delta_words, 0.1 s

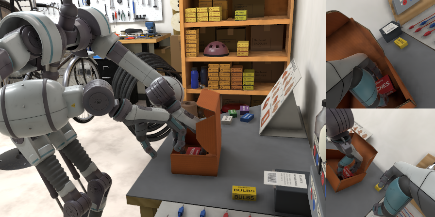R -21 415 861, 26 97 6, 94 -26 20, 50, tips 21 23 153, 29 93 155, 6 93 154. L 77 535 1054, -1 100 1, -97 -1 23, 44, tips 22 -24 153, 30 -89 155, 6 -89 155. Base. Camera 591, -2 32 95, 100 6 0

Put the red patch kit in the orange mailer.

R right 0 open 1t500500500i500499500m500500500 L right 2 down 29 away 1 tipnear 1 ccw 1 close 15t501493499i500504499m500504499 B500500500
